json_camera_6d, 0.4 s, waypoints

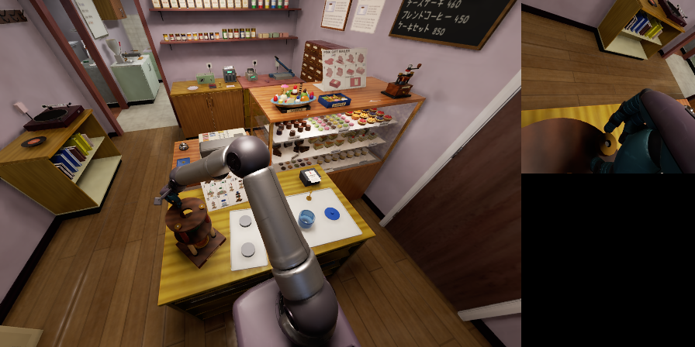R -392 138 796, 2 71 70, -91 -27 31, 20, tips 15 22 124, 15 71 125, 6 43 74, -10 41 66, -21 39 59. Base. Camera 978, 0 -72 -70
{"arm": {"position": [-0.392, 0.138, 0.796], "rotation": [-0.411, 0.644, -0.646, -0.911, -0.274, 0.307], "gripper": 0.020, "thumb": [0.015, 0.022, 0.124], "index": [0.015, 0.071, 0.125], "middle": [0.006, 0.043, 0.074], "ring": [-0.010, 0.041, 0.066], "little": [-0.021, 0.039, 0.059]}, "base": [0.000, 0.000, 0.000]}

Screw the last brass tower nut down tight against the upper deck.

{"arm": {"position": [-0.391, 0.134, 0.796], "rotation": [0.381, 0.646, -0.662, -0.925, 0.265, -0.273], "gripper": 0.012, "thumb": [0.015, 0.028, 0.124], "index": [0.015, 0.064, 0.125], "middle": [0.007, 0.044, 0.074], "ring": [-0.010, 0.041, 0.065], "little": [-0.021, 0.039, 0.059]}, "base": [0.000, 0.000, 0.000]}
